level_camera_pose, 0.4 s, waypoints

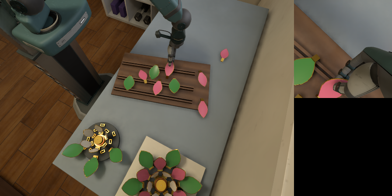R 93 644 466, -12 80 -59, 17 60 78, 0, tips 15 38 124, 21 53 125, 4 53 125. Base. Camera 710, -4 92 39, 100 4 0
R523661366488580441517560578000t500500500i500500500m500500500 B500500500

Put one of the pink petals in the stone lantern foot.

R523655367488580441516560579000t501507497i499495499m501496499
